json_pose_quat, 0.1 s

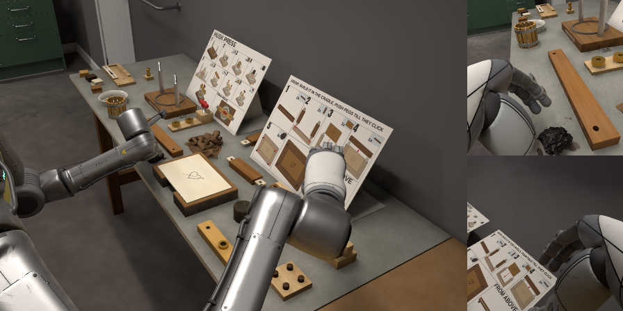R 655 -254 301, 48 52 -71, 49 51 71, 55, tips 13 15 134, 25 87 135, 6 87 135, -11 87 131. L 543 416 58, 45 12 -88, 14 -99 -6, 64, tips 12 -11 134, 26 -91 135, 7 -91 135, -11 -44 71. Base. Camera 179 -784 791, 41 74 -53, 88 -48 0
{"right": {"position": [0.655, -0.254, 0.301], "rotation": [0.140, 0.341, 0.859, 0.356], "gripper": 0.055, "thumb": [0.013, 0.015, 0.134], "index": [0.025, 0.087, 0.135], "middle": [0.006, 0.087, 0.135], "ring": [-0.011, 0.087, 0.131]}, "left": {"position": [0.543, 0.416, 0.058], "rotation": [0.048, -0.969, -0.061, -0.236], "gripper": 0.064, "thumb": [0.012, -0.011, 0.134], "index": [0.026, -0.091, 0.135], "middle": [0.007, -0.091, 0.135], "ring": [-0.011, -0.044, 0.071]}, "base": [0.000, 0.000, 0.000]}

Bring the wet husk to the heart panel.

{"right": {"position": [0.655, -0.254, 0.300], "middle": [0.006, 0.086, 0.135], "ring": [-0.011, 0.088, 0.131]}, "left": {"position": [0.544, 0.419, 0.035], "rotation": [0.041, -0.969, -0.040, -0.240], "thumb": [0.012, -0.010, 0.134], "middle": [0.006, -0.091, 0.135]}}
